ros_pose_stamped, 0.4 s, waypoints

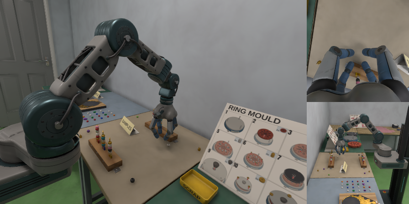R 548 -126 75, -1 0 -100, 30 95 0, 37, tips 0 -27 158, 30 0 158, 0 29 158, -30 0 158. Base. Camera 79 -560 442, 64 71 -31, 76 -65 7
pose: {position: {x: 0.5480, y: -0.1264, z: 0.0755}, orientation: {x: -0.152, y: -0.988, z: -0.001, w: 0.003}}
gripper: {position: 0.0373}
thumb: {thumb_x: 0.0000, thumb_y: -0.0271, thumb_z: 0.1578}
index: {index_x: 0.0302, index_y: 0.0000, index_z: 0.1579}
middle: {middle_x: 0.0000, middle_y: 0.0292, middle_z: 0.1579}
ring: {ring_x: -0.0297, ring_y: 0.0000, ring_z: 0.1578}
base: {forward: 0.0000, left: 0.0000, turn_left: 0.000}

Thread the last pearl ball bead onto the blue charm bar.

pose: {position: {x: 0.5802, y: -0.1411, z: 0.0495}, orientation: {x: -0.130, y: -0.991, z: 0.003, w: 0.000}}
gripper: {position: 0.0336}
thumb: {thumb_x: 0.0000, thumb_y: -0.0262, thumb_z: 0.1578}
index: {index_x: 0.0273, index_y: 0.0000, index_z: 0.1579}
middle: {middle_x: 0.0000, middle_y: 0.0263, middle_z: 0.1579}
ring: {ring_x: -0.0268, ring_y: 0.0000, ring_z: 0.1579}
base: {forward: 0.0000, left: 0.0001, turn_left: 0.000}
